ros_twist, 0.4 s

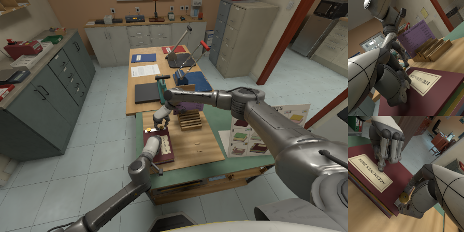R 639 -26 944, 0 1 -100, -26 97 1, 18, tips 15 27 134, 17 76 136, 7 47 77, -11 43 69. L 534 -3 930, 52 -24 -82, -75 33 -57, 0, tips 22 -48 87, 19 -52 135, 7 -47 80, -11 -43 71. Base. Head -10 48. Camera 134 -13 1603, 66 -12 -75, -17 -98 0

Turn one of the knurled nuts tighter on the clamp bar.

right_twist: {linear: {x: 0.003, y: 0.002, z: 0.000}, angular: {x: 0.00, y: 0.00, z: 0.00}}
right_gripper: {position: 0.012}
right_thumb: {thumb_x: 0.003, thumb_y: 0.010, thumb_z: 0.003}
right_index: {index_x: 0.000, index_y: -0.011, index_z: 0.000}
right_middle: {middle_x: 0.001, middle_y: -0.001, middle_z: 0.004}
right_ring: {ring_x: 0.000, ring_y: 0.000, ring_z: 0.004}
left_twist: {linear: {x: 0.000, y: 0.000, z: 0.000}, angular: {x: 0.00, y: 0.00, z: 0.00}}
left_gripper: {position: 0.000}
left_thumb: {thumb_x: 0.000, thumb_y: 0.000, thumb_z: 0.000}
left_index: {index_x: 0.000, index_y: 0.000, index_z: 0.000}
left_middle: {middle_x: 0.000, middle_y: 0.000, middle_z: 0.000}
left_ring: {ring_x: 0.000, ring_y: 0.000, ring_z: 0.000}
cmd_vel: {linear: {x: 0.000, y: 0.000}, angular: {z: 0.000}}
head: {pan: 0.00, tilt: 0.00}
